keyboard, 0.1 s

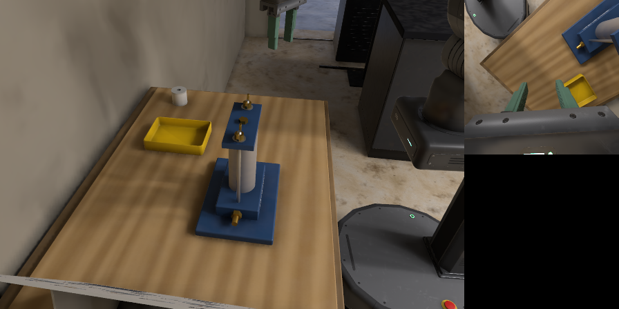R 111 313 813, 0 100 1, -67 1 -74, 50. Base. Camera 1408, 0 62 78, 100 0 0

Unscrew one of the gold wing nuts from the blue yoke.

> a8 r1 s22 e5 x1
